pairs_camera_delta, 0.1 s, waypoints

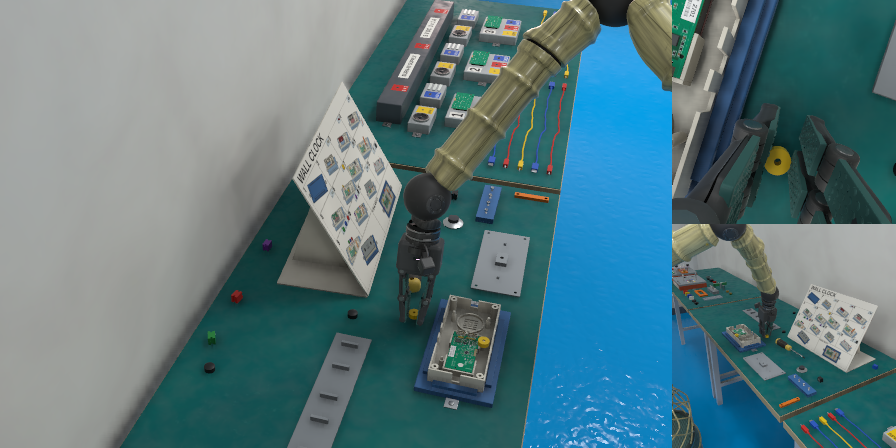R 149 165 1604, -7 93 36, -97 -15 20, 20. Base. Camera 1105, 0 -81 -58

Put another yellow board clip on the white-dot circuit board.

position x=+10 y=-9 z=-35 rotation rx=+0.0 ry=-12.6 rz=-9.0 grip=-10
